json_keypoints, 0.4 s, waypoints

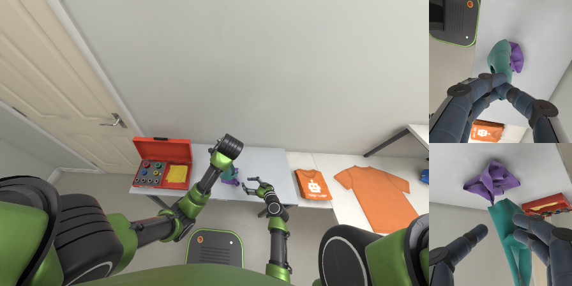R 426 -158 141, 53 66 -54, -78 62 1, 32, tips 0 -25 146, 12 24 147, -12 24 147. L 466 -28 312, 0 -6 -100, 99 16 -1, 0, tips 0 2 145, 12 0 146, -12 -4 148. Base. Camera 105 5 951, 59 5 -81, 8 -100 0
{"right": {"points": [363.3, -237.3, 205.5, 446.6, -174.2, 141.0, 406.0, -141.7, 141.3], "thumb": [0.0, -25.1, 145.6], "index": [11.5, 24.1, 146.9], "middle": [-11.5, 24.1, 147.0]}, "left": {"points": [465.7, -20.4, 432.0, 475.6, -26.5, 312.2, 455.8, -29.7, 312.4], "thumb": [0.0, 2.5, 144.9], "index": [11.5, -0.3, 145.9], "middle": [-11.5, -3.6, 148.1]}, "base": [0.0, 0.0, 0.000]}

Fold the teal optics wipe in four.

{"right": {"points": [375.6, -220.7, 245.0, 445.7, -156.9, 167.0, 402.1, -129.5, 167.3], "thumb": [0.0, -24.8, 145.5], "index": [11.5, 23.7, 146.8], "middle": [-11.5, 24.6, 146.9]}, "left": {"points": [465.4, -20.4, 432.2, 475.3, -26.5, 312.4, 455.6, -29.7, 312.6], "thumb": [0.0, -17.3, 133.4], "index": [11.5, 14.5, 138.1], "middle": [-11.5, 15.9, 138.1]}, "base": [0.0, 0.2, 0.000]}
